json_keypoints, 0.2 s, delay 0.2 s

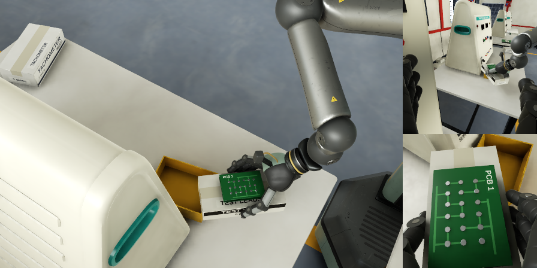R 511 -488 840, 44 -54 -72, -78 -63 0, 94, tips 0 -59 145, 23 53 147, 0 53 147, -23 53 147. L 504 18 1113, 37 -92 -7, -93 -37 -2, 126, tips 0 76 145, 23 -74 147, 0 -74 147, -23 -74 147. Camera 987 -334 1755, -50 -29 -81, -54 84 3
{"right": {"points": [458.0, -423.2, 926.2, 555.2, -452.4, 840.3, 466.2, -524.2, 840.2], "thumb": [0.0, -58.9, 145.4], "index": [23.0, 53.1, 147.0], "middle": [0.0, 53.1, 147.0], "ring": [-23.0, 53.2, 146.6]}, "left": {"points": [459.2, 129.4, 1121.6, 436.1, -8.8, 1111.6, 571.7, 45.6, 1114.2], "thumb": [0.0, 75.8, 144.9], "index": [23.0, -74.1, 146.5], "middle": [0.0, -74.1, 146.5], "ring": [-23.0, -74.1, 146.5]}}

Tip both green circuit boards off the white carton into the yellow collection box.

{"right": {"points": [481.3, -431.7, 927.7, 559.8, -489.9, 841.9, 467.8, -528.7, 842.2], "thumb": [0.0, -48.9, 146.4], "index": [23.0, 46.9, 147.2], "middle": [0.0, 46.9, 147.2], "ring": [-23.0, 46.7, 146.7]}, "left": {"points": [459.5, 130.1, 1121.2, 436.3, -8.1, 1111.4, 571.9, 46.2, 1114.0]}}
